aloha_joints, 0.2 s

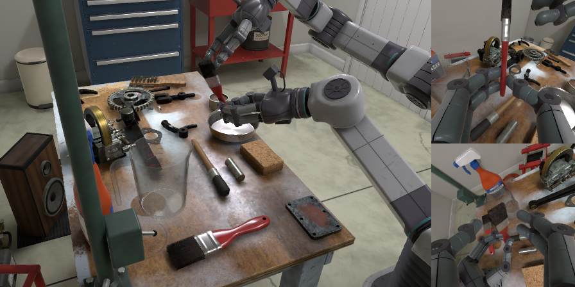R joints -21 96 81 103 -82 72 -52, 666 -396 291, 72 21 -66, -11 -90 -42, 49, tips 0 -39 146, 12 27 147, -12 27 147. L joints 104 -8 -80 90 19 -55 154, 659 -351 195, 62 -72 -31, -74 -67 5, 4, tips 0 11 145, 12 -10 146, -12 -10 146. Torso joints 40. Camera 968 273 572, -34 -75 -56, -92 40 3
[1.813, -0.143, -1.396, 1.576, 0.336, -0.963, 2.691, 0.03, 0.000, 0.011, 0.145, 0.012, -0.010, 0.146, -0.012, -0.010, 0.146, -0.370, 1.671, 1.409, 1.798, -1.429, 1.255, -0.899, 0.39, 0.000, -0.039, 0.146, 0.012, 0.027, 0.147, -0.012, 0.027, 0.147, 0.040]

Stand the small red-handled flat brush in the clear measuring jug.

[1.852, -0.170, -1.464, 1.550, 0.202, -1.101, 2.698, 0.00, 0.000, 0.001, 0.141, 0.012, -0.002, 0.144, -0.012, -0.001, 0.143, -0.367, 1.690, 1.408, 1.783, -1.427, 1.263, -0.868, 0.28, 0.000, -0.027, 0.146, 0.012, 0.024, 0.147, -0.012, 0.024, 0.147, 0.040]
